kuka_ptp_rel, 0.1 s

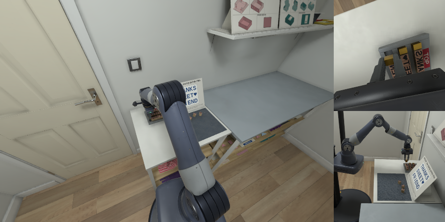R joints -18 53 62 0 60 -85, 613 183 75, 8 2 -100, 97 23 8, 21. Torso joints 475. Base. Camera 22 141 702, 70 -11 -70, -16 -99 0

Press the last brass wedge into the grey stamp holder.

PTP_REL {A1 0.11, A2 0.42, A3 0.35, A4 0.01, A5 -0.78, A6 -0.11}
GRIP(0.0)
